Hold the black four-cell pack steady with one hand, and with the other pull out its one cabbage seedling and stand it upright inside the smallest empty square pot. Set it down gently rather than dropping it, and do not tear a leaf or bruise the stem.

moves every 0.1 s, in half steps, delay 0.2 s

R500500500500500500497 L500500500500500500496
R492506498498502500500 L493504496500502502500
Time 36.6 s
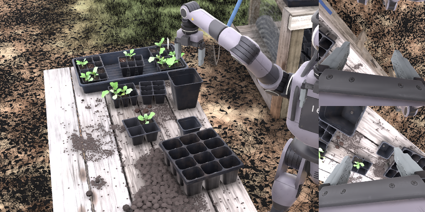C534 R523747695500600500585500447094e568707640 L625740595499600500585501447094e691700571

R482514496496506501488 L479512492499506506485
R462528494493512503500 L456524485496510511500
R441544490491518502489 L435536477495516517480
R425556487487524504500 L418544471493522523500
R417560485485528505489 L408548469491524527488e468526487
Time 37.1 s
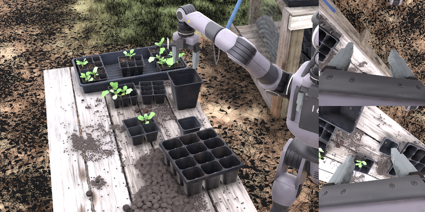C534 R515752694498600496580499440071e563710642 L616745592491600498580506441066e687703569

R415562485483528505500 L406548469491524527500e467526489
R413562487483528505489 L406548469491524527487
R411562484485528505500 L405548467491524527500
R411562484485528505490 L407548467490524529489
R411562486485530505500 L408546469492524529500
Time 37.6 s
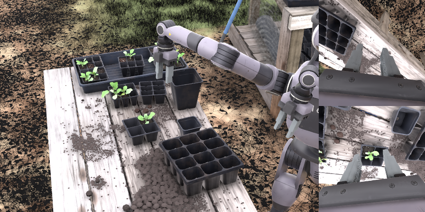C534 R492769690492598482562491422049e549720651 L591759583467594494562517423041e677712565

R413562489484530507490 L414544473493524525496
R415562487484528507500 L431534478494518519500
R418564483485526505497 L454522485495512515500
R428564483487522504500 L475510491496506509500
R444564483491516504500 L490504498
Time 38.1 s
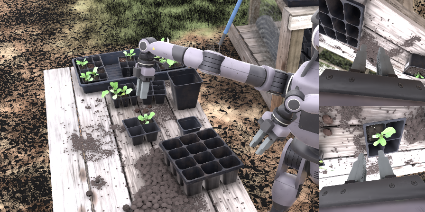C534 R468787686482594472540481410026e539733663 L571769576448585496542522412026e669723561

R464556485495508503500
R482540488
R491522492500502502500
hold
hold
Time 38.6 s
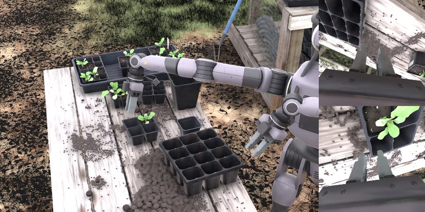C534 R459800683479593469533477408026e535743667 L570769576447584496541522412026e669724561

hold
R498506500
R496514497
R495526497500498500500
R491534494
R489540492
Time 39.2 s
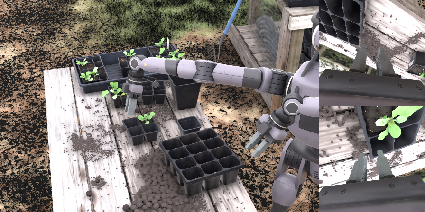C534 R459802682478593469533477408026e535745667 L570769576447584496541522412026e669724561

R490540488
R493538486
R492534488
R493526493
R497516495
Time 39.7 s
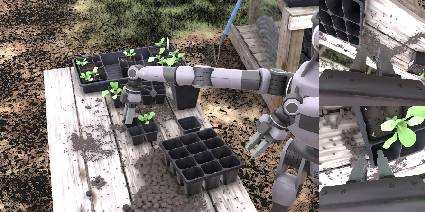C534 R456813679479593469534478409026e534752668 L570769576447584496541522412026e669724561

R498508498
hold
hold
R500500500500500500474
hold
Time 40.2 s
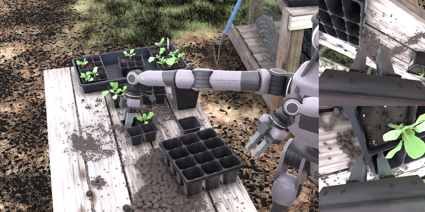C534 R455816678479593469534477409026e533753668 L570769576447584496541522412026e669724561

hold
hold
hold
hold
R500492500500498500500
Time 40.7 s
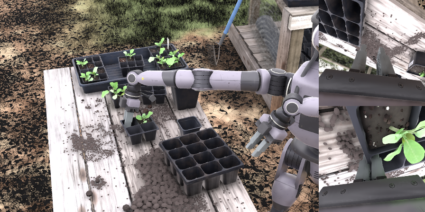C534 R455816678478593469534478409008e533753668 L570769576447585496541522412026e669724561

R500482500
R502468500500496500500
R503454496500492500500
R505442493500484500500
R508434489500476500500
